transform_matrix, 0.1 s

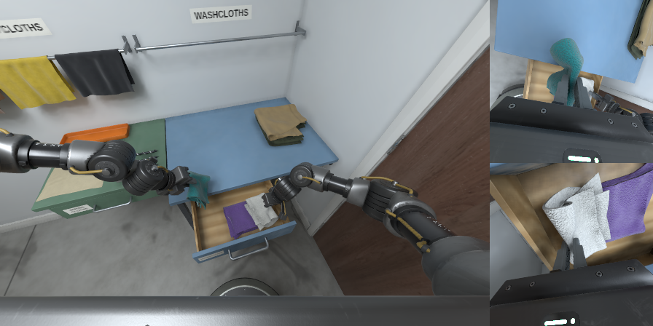R 501 -111 751, 16 22 -96, -30 94 16, 8. L 493 201 946, 47 -32 -82, 27 -83 48, 13. Base. Head 0 50. Camera 127 0 1503, 64 0 -77, 0 -100 0
right matrix: -0.939 -0.304 0.161 0.501 -0.266 0.939 0.218 -0.111 -0.218 0.162 -0.962 0.751; gripper: 0.008
left matrix: 0.841 0.274 0.466 0.493 0.450 -0.833 -0.323 0.201 0.299 0.481 -0.824 0.946; gripper: 0.013
base: 0.000 0.000 0.000
head: 0.000 0.878

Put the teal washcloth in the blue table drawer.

right matrix: -0.933 -0.307 0.186 0.503 -0.281 0.947 0.152 -0.117 -0.223 0.090 -0.971 0.724; gripper: 0.005
left matrix: 0.840 0.277 0.466 0.493 0.453 -0.831 -0.322 0.201 0.298 0.482 -0.824 0.946; gripper: 0.007
head: 0.002 0.878
